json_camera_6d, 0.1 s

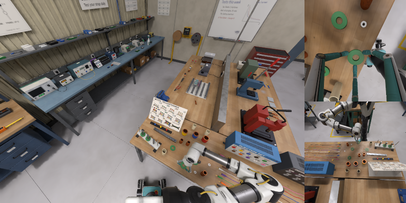R 289 582 931, 1 68 73, -63 57 -53, 53, tips 0 -31 199, 30 16 199, -30 16 199. Base. Camera 1137, -1 -69 -73
{"arm": {"position": [0.289, 0.582, 0.931], "rotation": [0.780, 0.454, -0.431, -0.626, 0.572, -0.529], "gripper": 0.053, "thumb": [0.000, -0.031, 0.199], "index": [0.030, 0.016, 0.199], "middle": [-0.030, 0.016, 0.199]}, "base": [0.000, 0.000, 0.000]}

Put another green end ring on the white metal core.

{"arm": {"position": [0.244, 0.529, 0.924], "rotation": [0.781, 0.453, -0.431, -0.625, 0.572, -0.531], "gripper": 0.038, "thumb": [0.000, -0.027, 0.198], "index": [0.020, 0.013, 0.197], "middle": [-0.020, 0.013, 0.197]}, "base": [0.000, 0.000, 0.000]}
